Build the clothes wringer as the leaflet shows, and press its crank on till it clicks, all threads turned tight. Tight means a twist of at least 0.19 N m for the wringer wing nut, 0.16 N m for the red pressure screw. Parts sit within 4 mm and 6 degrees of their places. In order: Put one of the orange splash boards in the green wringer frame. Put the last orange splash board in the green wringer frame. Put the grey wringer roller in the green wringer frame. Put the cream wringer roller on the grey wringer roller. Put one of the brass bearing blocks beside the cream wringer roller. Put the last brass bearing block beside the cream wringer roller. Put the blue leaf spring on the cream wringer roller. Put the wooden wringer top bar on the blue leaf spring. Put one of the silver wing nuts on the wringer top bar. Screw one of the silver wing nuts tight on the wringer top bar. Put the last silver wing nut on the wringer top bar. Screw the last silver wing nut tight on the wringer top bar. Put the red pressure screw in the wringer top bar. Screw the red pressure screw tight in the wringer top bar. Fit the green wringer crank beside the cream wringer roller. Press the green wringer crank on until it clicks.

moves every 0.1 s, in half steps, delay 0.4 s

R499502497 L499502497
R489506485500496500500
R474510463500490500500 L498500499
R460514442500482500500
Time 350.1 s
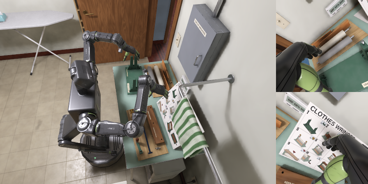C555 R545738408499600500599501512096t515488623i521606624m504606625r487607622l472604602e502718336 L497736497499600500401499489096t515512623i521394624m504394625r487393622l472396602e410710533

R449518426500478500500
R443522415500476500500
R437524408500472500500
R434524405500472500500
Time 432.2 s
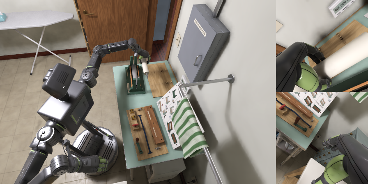C555 R450734295500600500597500525096t515488623i521606624m504606625r487607622l472604602e370722252 L525749502500600500401500489038t515480625i523427625m506427626r490458556l478459551e429728512

hold
L501498498
hold
L499500497500502500500
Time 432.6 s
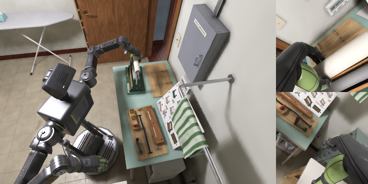C555 R449734295500600500597500525096t515488623i521606624m504606625r487607622l472604602e370721252 L506744501500600500400500491038t515480625i523427625m506427626r490458556l478459551e417732512

L501508498
L501518498503502499500
L501528498
L500534500502502501500
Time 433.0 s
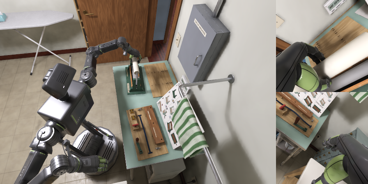C555 R450735295500600500597500525096t515488623i521606624m504606625r487607622l472604602e370721252 L505746501499600500400499492038t515480625i523427625m506427626r490458556l478459551e415733512

L500538500
L501536498
L499520497
hold
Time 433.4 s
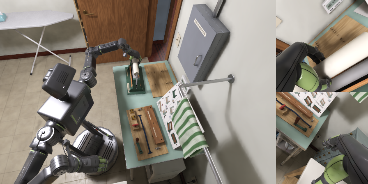C555 R450735295500600500597500525096t515488623i521606624m504606625r487607622l472604602e370721252 L506750500500600501400500493038t515480625i523427625m506427626r490458556l478459551e414733511

hold
hold
L498504499501500498500
L498512499
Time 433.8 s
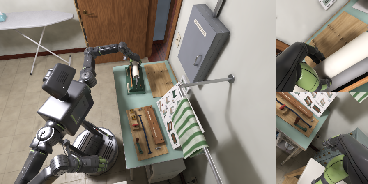C555 R450734295500600500597500525096t515488623i521606624m504606625r487607622l472604602e370721252 L506757501499600501400499494038t515480625i523427625m506427626r490458556l478459551e411734511

L499518497e496510498
L499520497
L499534497
L498548499
L498558499
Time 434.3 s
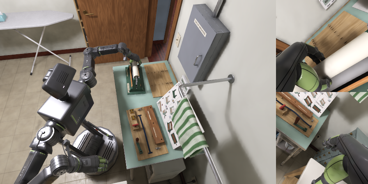C555 R450735295500600500597500525096t515488623i521606624m504606625r487607622l472604602e370721252 L505758501500600501400500494038t515480625i523427625m506427626r490458556l478459551e410734511

L500558500
L498548499e493510497
L498532499
L499514497
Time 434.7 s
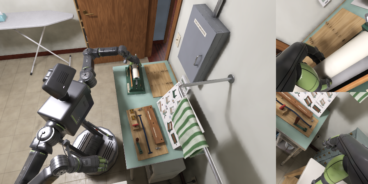C555 R450734295500600500597500525096t515488623i521606624m504606625r487607622l472604602e370722252 L506765500500600501400500494038t516480625i523427625m506427626r490458556l478459551e408736510

hold
hold
L501500498t501473492i499513497m500513495r500499499
Lt500491499i500505500m500505499r500499500
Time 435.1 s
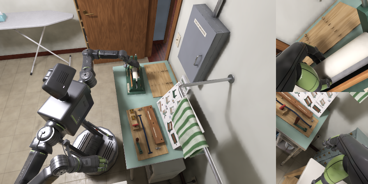C555 R450734295500600500597500525096t515488623i521606624m504606625r487607622l472604602e370721252 L506777501500600501400500494038t516480625i523427625m506427626r490458556l478459551e406737510

Lt500501500i500499500m500499500r500501500
Lt500503500i500497500m500497500r500501500
L498500499t500504500i500495500m500495500
Lt500505500i500493500m500494500r500500503l500501504
Lt500503500i500497500m500497500r500501504l500501503
Lt500500499r500501507l501502506
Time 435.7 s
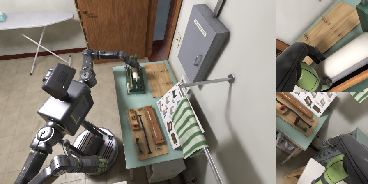C555 R449735295500600500597500525096t515488623i521606624m504606625r487607622l472604602e370721252 L506778500500600501400500494041t516482625i524426626m506426626r490458556l478459551e406737510

L500504500i500502500l500500503
Lr500500504l500500503
Lt499499500r500500502l500500502
L500502500r500500502
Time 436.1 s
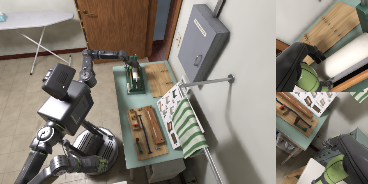C555 R449735294500600500597500525096t515488623i521606624m504606625r487607622l472604602e370721252 L505778500500600501400500494052t516487625i524420626m506420626r490459559l478460554e406737510

hold
Ll501500501
L500488500
L500464500
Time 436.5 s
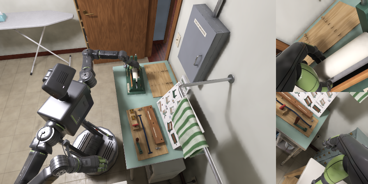C555 R449735294500600500597500525096t515488623i521606624m504606625r487607622l472604602e370721252 L505778501500600501400500494049t515485624i524421626m506420626r490460565l478461558e406737510

L501446498
L501438498e512498503
L498450499
L500476500
hold
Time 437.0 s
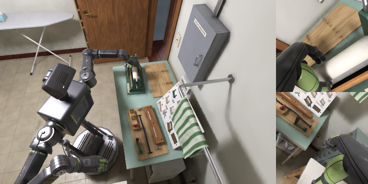C555 R449735294500600500597500525096t515488623i521606624m504606625r487607622l472604602e370721252 L505773501500600501400500494049t515485624i524421626m506420626r490460566l479461559e407736510

hold
hold
Lt500501500i500498500
Lt500507501i500492501m500496500r500501505l500501502
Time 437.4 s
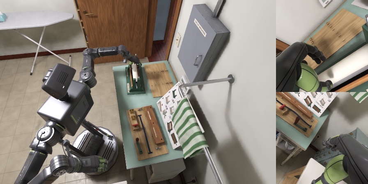C555 R449735294500600500597500525096t515488623i521606624m504606625r487607622l472604602e370721252 L505764501500600501400500494049t515485624i524421626m506420626r490460566l479461559e408736510

Lt500516501i499482501m499487501r499499526l501504513
Lt500522499i498481499m498479500r497473550l499491538
Lt500520498i498483497m498479499r498440548l495458546
Li498490498m499486499r499440526l491438528
Lr500466505l494449505
Lr500485498l499474494
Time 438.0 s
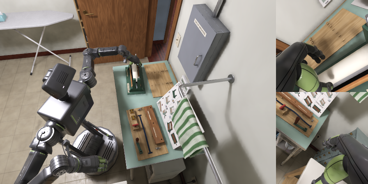C555 R449735294500600500597500525096t515488623i521606624m504606625r487607622l472604602e370721252 L505764501500600501400500494064t515492625i523412627m506415626r490462575l479463563e409736511

Lr500492499
Ll500495497
L499500497t500492501i500506501m500505499r500504500l500504502
L499484478500508500500t500484501i500515501m500512499r500512500l500510505
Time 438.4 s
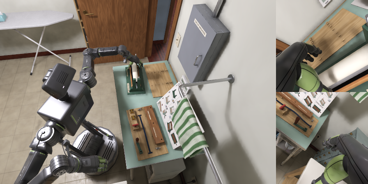C555 R449735294500600500597500525096t515488623i521606624m504606625r487607622l472604602e370721252 L505764501500600501400500494096t515512623i521394624m504394626r488401623l472406607e409736511

L499464452500518500500t500485501i500514501m500511500r500511500l500510505
L498446428500526500500t500487500i500511500m500513500r500511500l500510503
L496436412500532500500t500487500i500511500m500512500r500511500l500511501e539492506
L497434399500538500500t500486500i500511500m500512500r500511500l500510500e554492506
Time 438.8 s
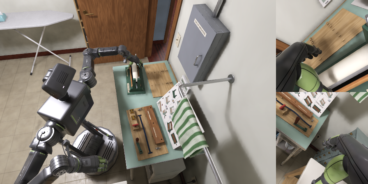C555 R449735294500600500597500525096t515488623i521606624m504606625r487607622l472604602e370721252 L505764500500600501400500494096t515510623i521396625m504395625r488395622l473400604e409736511

L499440391499540502500t500495500i500511500m500512500r500511500e568490505
L497470384499544502500t500497500i500505500m500506500r500510500
L496502377499546502500t500498500i500504500m500505500r500505500l500502500
L496534377497546501500t500497500m500503500r500504500
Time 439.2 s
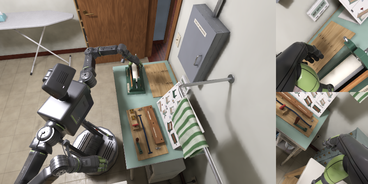C555 R449735294500600500597500525096t515488623i521606624m504606625r487607622l472604602e370722252 L505755489500600502400500508068t515493624i521412626m504410625r488408622l473414610e414734511

L495552378498546499500t500498500i500503500m500501500
L495562385498544499500t501488498i500507499m500503499
L497564386500542500500t500495500i500503500m500501500
L497564384500542500500t500501500i500498500
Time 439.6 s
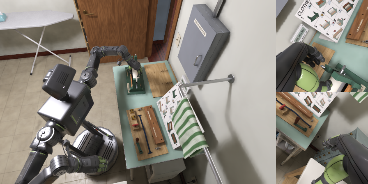C555 R450735294500600500597500525096t515488623i521606624m504606625r487607622l472604602e370722252 L504746462500600502409499542046t515484624i521424626m504422625r488423622l473422609e427731512

L497564384497542501500
L497564384497544501500
L497564386498544499500t500502500e603492452
Re495494502 L496560392498540499500e599492442
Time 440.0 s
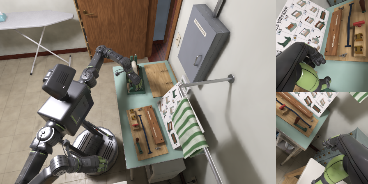C555 R449734294500600500597500525096t515488623i521606624m504606625r487607622l472604602e370722252 L502756440500600501426499567035t515477624i521429625m504425625r488425622l473423609e439727510

L497558401498536499500
L499554421499530497500
L498548443499522497500
L500532470
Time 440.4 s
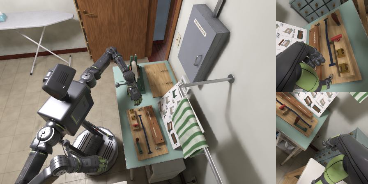C555 R450735294500600500597500525096t515488623i521606624m504606625r487607622l472604602e370721252 L501771411499600501455499589040t515481624i521426625m504425625r488425622l473423609e460725502

L499512491500504500500
hold
hold
hold
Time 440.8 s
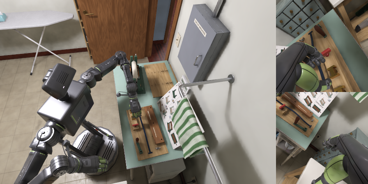C555 R450735294500600500597500525096t515488623i521606624m504606625r487607622l472604602e370721252 L500782394500600501476499597041t515481624i521426625m504425625r488425622l473423609e476726490

hold
hold
L501500503
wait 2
L498502499
hold
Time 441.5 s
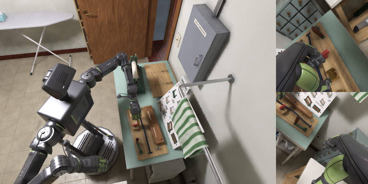C555 R450735294500600500597500525096t515488623i521606624m504606625r487607622l472604602e370721252 L500783392500600501478499598041t515481624i521426625m504425625r488425622l473423609e478726489

L497514501
L495536507498500499500
L496552509
L498552506
L499538502
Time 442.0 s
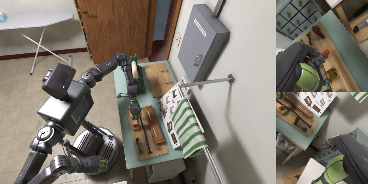C555 R450735294500600500597500525096t515488623i521606624m504606625r487607622l472604602e370721252 L501783393500600501478499598041t515481624i521426625m504425625r488425622l473423609e478726489

L497518501
hold
hold
L500502500t500496500i500505500m500505500r500506500l500504500
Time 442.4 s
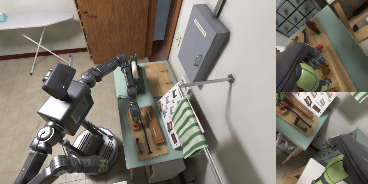C555 R450735294500600500597500525096t515488623i521606624m504606625r487607622l472604602e370721252 L500792394500600500478500598041t515481624i521426625m504425625r488425622l473423609e477729489

hold
Lt500496500i500505500m500505500r500506500l500504500
Lt500496500i500505500m500505500r500506500l500504500
Li500505500m500505500r500506500l500504500
Lt500497500i501500500m499500500r500506500l500505500
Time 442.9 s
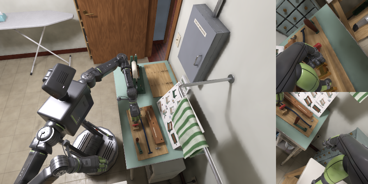C555 R450735294500600500597500525096t515488623i521606624m504606625r487607622l472604602e370721252 L500794394500600500478500598040t515481624i521426625m504425625r488425622l473423609e477730489

Lt500496499i500504499m500502499l500506500
Lt502480495i500512497m500506498
Lt504466487i499521493m500511496
Lt504462483i499524491m500513495
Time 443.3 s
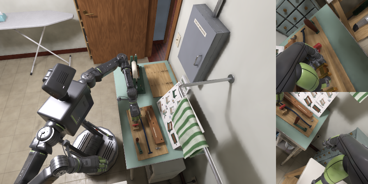C555 R450735294500600500597500525096t515488623i521606624m504606625r487607622l472604602e370721252 L500794393500600500478500598030t515476624i521431626m504431625r488434622l473429609e477730489

Lt504462483i499525491m501514495r500501500l500502500
Lm501514495
hold
hold
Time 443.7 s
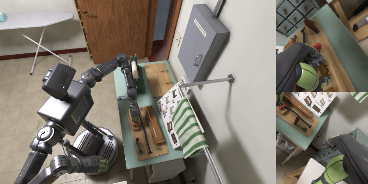C555 R450735294500600500597500525096t515488623i521606624m504606625r487607622l472604602e370721252 L500794394500600500478500598026t515473624i521432626m504432625r488438622l473435610e477730489

L499478502
L500452504
L500430520500502500500
L502424540
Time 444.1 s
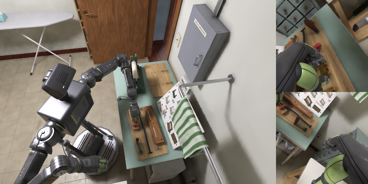C555 R450735294500600500597500525096t515488623i521606624m504606625r487607622l472604602e370721252 L500794394500600500478500598025t515472624i521432626m504432625r488439622l472437609e477730489

L504424571500504500500
L507430596499506502500
L507434607499506502500
L508434608500506500500
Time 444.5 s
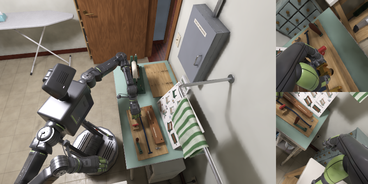C555 R450735294500600500597500525096t515488623i521606624m504606625r487607622l472604602e370721252 L500785395500600500478500598025t515472624i521432626m504432625r488439622l472437609e475728491

L508434608500506500500
L509434611502506501500
L509434611502506501500e457508519
L509436611502506501500e469510513
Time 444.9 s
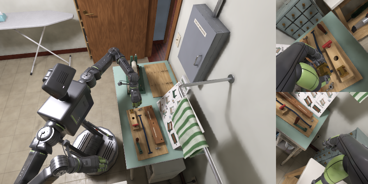C555 R450735294500600500597500525096t515488623i521606624m504606625r487607622l472604602e370721252 L502770414500600500482500598025t515472624i521432626m504432625r488439622l473437609e460725502

L509436611500506500500e482506507
L508438608500506500500e491500505
L509460602502506501500e496500500
L508488588e496502500
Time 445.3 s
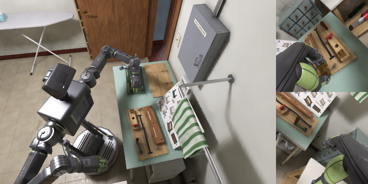C555 R450735294500600500597500525096t515488623i521606624m504606625r487607622l472604602e370721252 L504755437500600500486501599025t515472624i521432626m504432625r488439622l473437609e448725508

L506524557502502501500e488504502
L503550523502502501500e483506504
L500540504e489506500
L500516500502500501500
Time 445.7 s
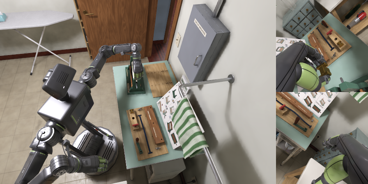C555 R450734294500600500597500525096t515488623i521606624m504606625r487607622l472604602e370722252 L506743460501600499491501600025t515472624i521432626m504432625r488439622l473437609e444726509

hold
hold
L502514496
L502526494499498497500
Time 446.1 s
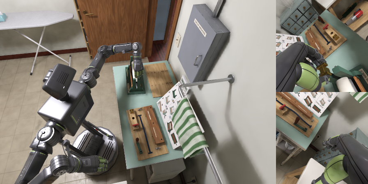C555 R450735295500600500597500525096t515488623i521606624m504606625r487607622l472604602e370722252 L507749467500600499492501600025t515472624i521432626m504432625r488439622l473437609e441727510

L499532497
L498530499
L500518500
hold
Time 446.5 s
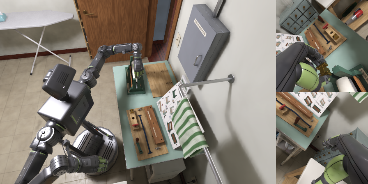C555 R450735294500600500597500525096t515488623i521606624m504606625r487607622l472604602e370722252 L507750467500600500492500600025t515472624i521432626m504432625r488439622l473437609e441727510

hold
hold
hold
L498508499
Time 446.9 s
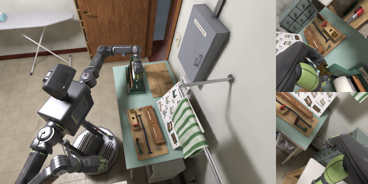C555 R450735294500600500597500525096t515488623i521606624m504606625r487607622l472604602e370722252 L507756467501600499491501600025t515472624i521432626m504432625r488439622l473437609e439728510

L496516498
L498522499500502500500
L498528499
L498542499
L497560501
L498552504i499524491m500513495r500507497
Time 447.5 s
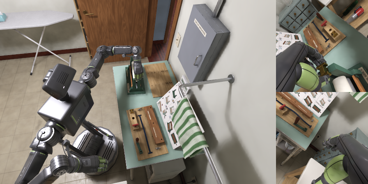C555 R450735294500600500597500525096t515488623i521606624m504606625r487607622l472604602e370722252 L507758467501600499491501600025t515472624i521432626m504432625r488439622l473437609e438728510

L499534502
L497520501
hold
Lr501505499
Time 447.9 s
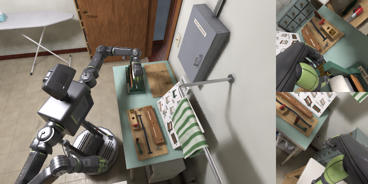C555 R450735294500600500597500525096t515488623i521606624m504606625r487607622l472604602e370722252 L507765466501600499492501600025t514472624i521432626m504432625r488437622l473437609e437728511

hold
L498500504
L499486502
L499468502
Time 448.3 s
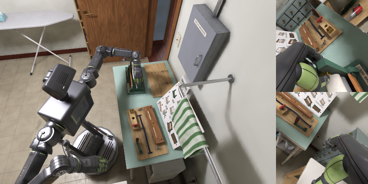C555 R450735294500600500597500525096t515488623i521606624m504606625r487607622l472604602e370722252 L507769466501600499493501600025t514472624i519432626m503432625r487439621l473437609e437728511

L499458502r501507497
L499456502
L499456502
L499458502
L499474502i501525491m501514495r500502499
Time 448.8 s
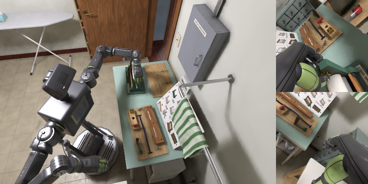C555 R450735294500600500597500525096t515488623i521606624m504606625r487607622l472604602e370722252 L507766466501600499493501600025t514472624i519432626m503432625r487438622l473437609e437728511

hold
hold
hold
L499506497504496502500
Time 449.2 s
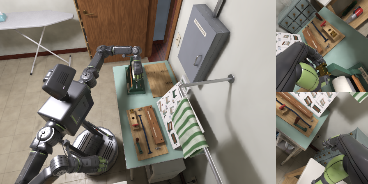C555 R450735294500600500597500525096t515488623i521606624m504606625r487607622l472604602e370722252 L507757467501600499492501600025t514472624i519432626m503432625r488442620l473437609e439727510

L497512497509494504500
L497516497
L498520499504498502500
L497526501
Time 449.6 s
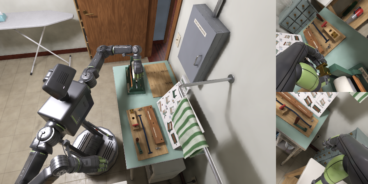C555 R450735294500600500597500525096t515488623i521606624m504606625r487607622l472604602e370722252 L507756467501600499492501600025t514472624i522433626m504432625r488442620l473437609e439727510

L497530501
Re501500498 L497540501r500499501e493508501
L497552503t505461482r500496503
L498560506
